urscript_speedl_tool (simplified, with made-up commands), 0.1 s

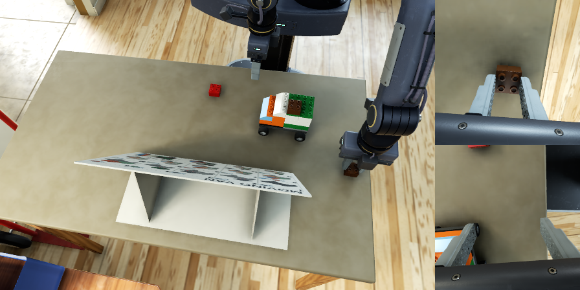R 75 661 595, -1 100 0, 22 0 98, 80. L 300 742 322, 0 100 0, 98 0 -22, 30. Base. Camera 773, -5 88 47, 100 5 0

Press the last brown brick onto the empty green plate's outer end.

right: speedl(in_tool([0.000, 0.000, 0.000, 0.00, 0.00, 0.00]), a=5)
right: rq_move(69)
left: speedl(in_tool([0.000, 0.000, 0.000, 0.00, 0.00, 0.00]), a=5)
left: rq_move(224)
set_base([0.000, 0.000, 0.00])
